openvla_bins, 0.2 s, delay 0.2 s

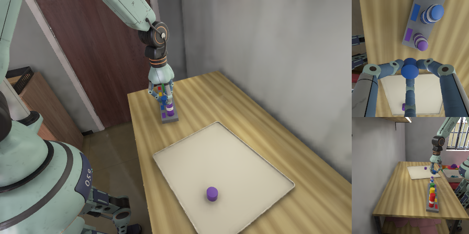R -43 -75 715, 11 75 65, 99 -5 -11, 27, tips 0 -22 146, 18 10 146, -18 10 146. Base. Camera 551, -11 -75 -66

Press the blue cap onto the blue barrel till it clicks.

127 106 153 128 128 128 22 128 127 129 129 129 129 127 129 129 128 128 128
